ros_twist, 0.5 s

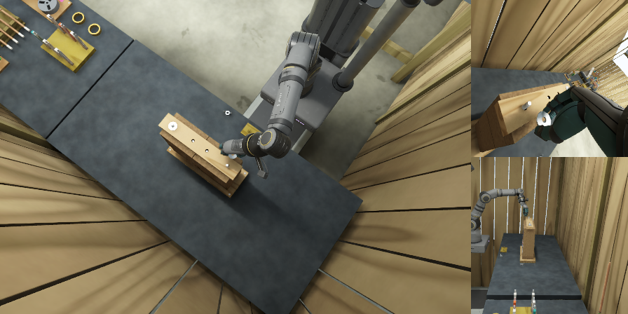R 509 4 346, 0 -3 -100, 42 -91 2, 22, tips 13 19 104, 18 55 106, 4 54 105. Base. Camera 662 126 1296, -16 -11 -98, -60 80 0

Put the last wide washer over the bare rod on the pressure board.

twist: {linear: {x: 0.034, y: 0.010, z: -0.012}, angular: {x: 0.03, y: 0.01, z: 0.07}}
gripper: {position: 0.007}
thumb: {thumb_x: 0.000, thumb_y: 0.000, thumb_z: 0.000}
index: {index_x: 0.000, index_y: 0.000, index_z: 0.000}
middle: {middle_x: 0.000, middle_y: 0.000, middle_z: 0.000}
cmd_vel: {linear: {x: 0.000, y: 0.000}, angular: {z: 0.000}}
